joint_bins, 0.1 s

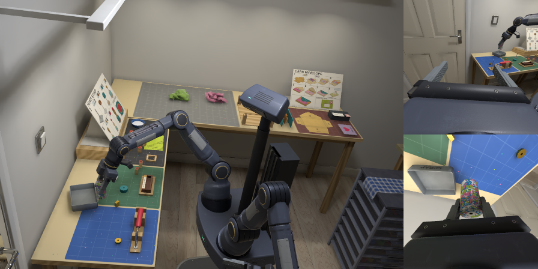R joints -4 40 22 67 -38 59 15, 644 -103 176, 40 12 -91, -26 97 2, 44. L joints 94 4 3 106 67 109 43, 254 474 257, 88 -48 -7, -48 -88 -4, 110. Torso joints 415. Base. Camera 637 1182 1285, -27 -81 -53, -96 24 12

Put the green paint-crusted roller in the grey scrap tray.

132 132 125 117 129 131 124 78 128 128 128 128 128 128 128 255 128 128 128 128
